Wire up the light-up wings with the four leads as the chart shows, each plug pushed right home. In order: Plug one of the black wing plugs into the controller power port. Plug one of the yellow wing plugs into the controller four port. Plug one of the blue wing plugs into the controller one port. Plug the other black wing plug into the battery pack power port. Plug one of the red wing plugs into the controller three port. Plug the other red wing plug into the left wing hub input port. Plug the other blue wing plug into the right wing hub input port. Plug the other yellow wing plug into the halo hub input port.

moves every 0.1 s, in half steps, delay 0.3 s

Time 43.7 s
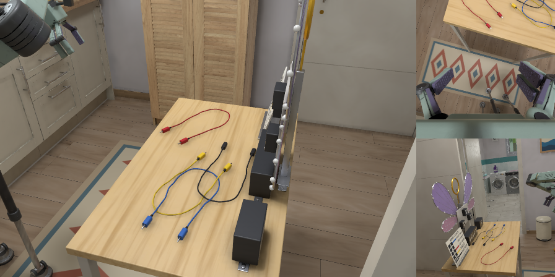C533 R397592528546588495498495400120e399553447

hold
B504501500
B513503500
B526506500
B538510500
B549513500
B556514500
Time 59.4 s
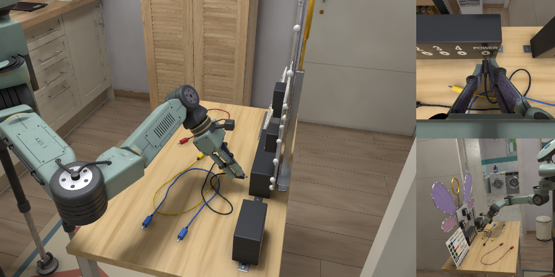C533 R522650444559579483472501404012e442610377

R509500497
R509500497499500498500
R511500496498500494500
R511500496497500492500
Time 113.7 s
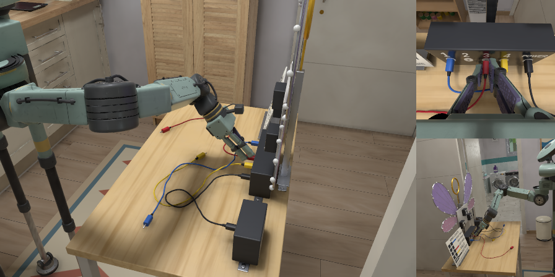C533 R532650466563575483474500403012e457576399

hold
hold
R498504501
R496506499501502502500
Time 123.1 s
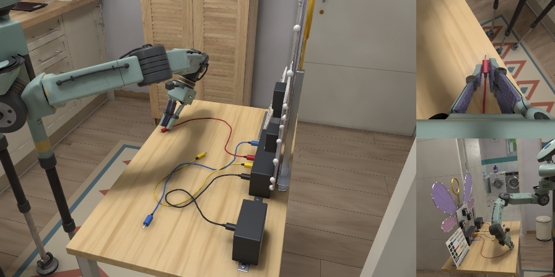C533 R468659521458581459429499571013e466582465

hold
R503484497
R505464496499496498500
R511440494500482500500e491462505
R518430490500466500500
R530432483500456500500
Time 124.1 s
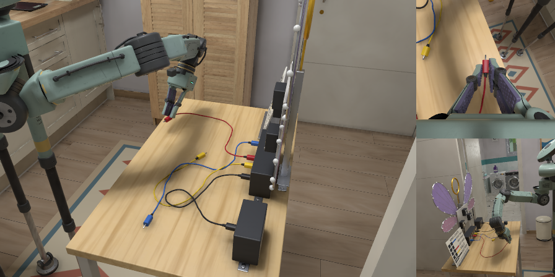C533 R471646520466581453418500558012e465574465

R555474470499450498500
R555478470499452498500
R553478471500450500500
R551478471500452500500e495470468
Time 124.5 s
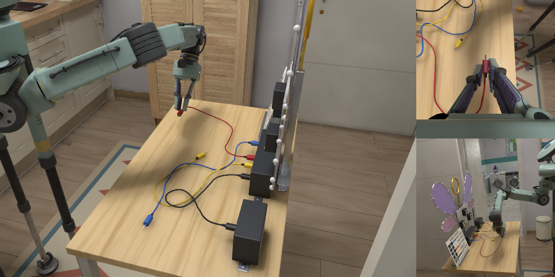C533 R483636513487581443402499521012e463567464

R551478471499452498500e494468464
R551478471499452498500e494470458
R552480473500450500500e494474451
R552478473500450500500e496480446
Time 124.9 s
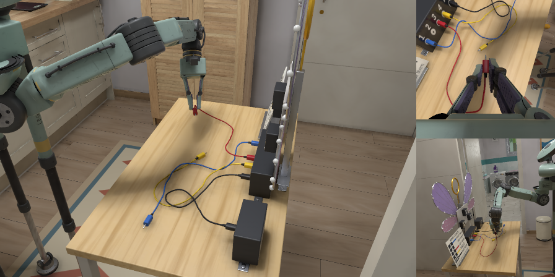C533 R494631507508581442401499486012e462562458

R551478471500452500500e503498435
R553478471500452500500e510516425
R553478471500452500500e506516426
R558478471500450500500e504522420
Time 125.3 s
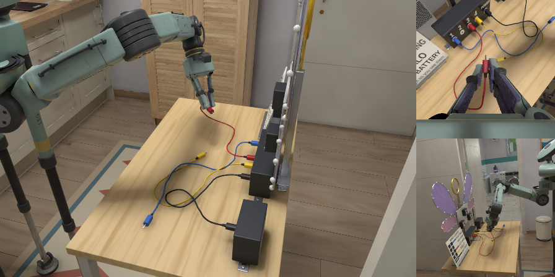C533 R504627501526581447410500456012e461557448

R560476471502450499500e503532418
R562480470502452499500e503536423
R566480471499452498500e495526430
R565482475499456498500e497532442
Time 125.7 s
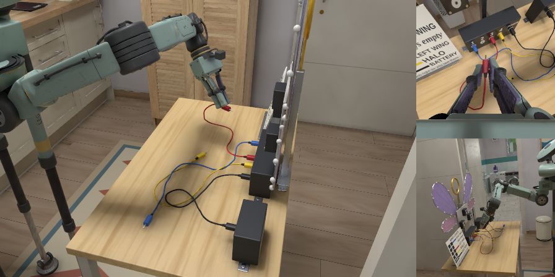C533 R517621495544581462435500424012e463560432

R562484476500464500500e499536454
R551492482500480500500
R538496487499492498500
R518498496
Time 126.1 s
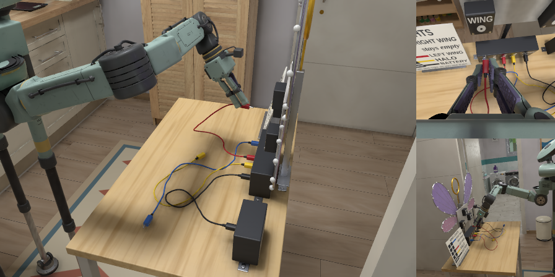C533 R528618489554581477461500408012e462567418

hold
hold
hold
hold
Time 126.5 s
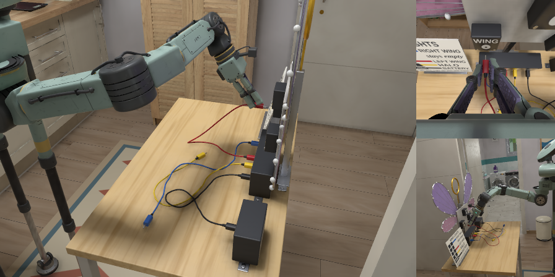C533 R538616486557581484474500403012e462571415

R503498501
R506498500
R509500497
R511500496
R511500496502500499500
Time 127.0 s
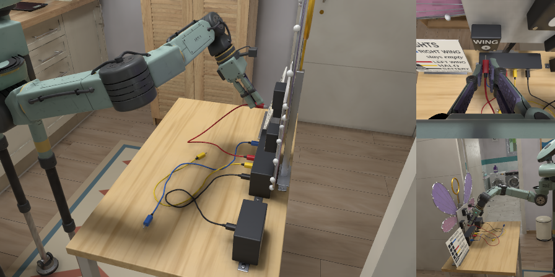C533 R539616486557581484474500403012e462571415

R510500499
R509500497
R509500497
R511500496
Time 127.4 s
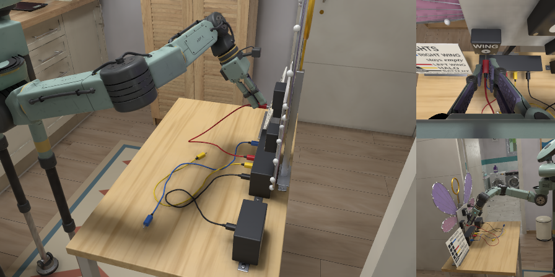C533 R541616485557581485474500404012e463571415

R512500498
R510500499499500498500
R509502497498500494500
R513502495497500491500
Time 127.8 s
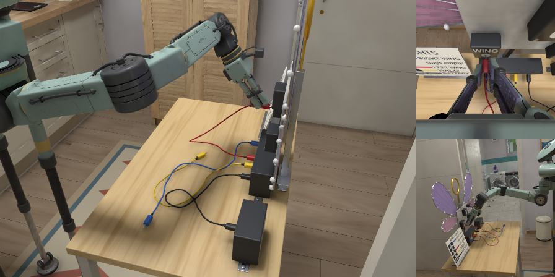C533 R543615484557581485474501404012e463572415

R515502495499500490500
R515500495499500492500
R517500494
R518502492
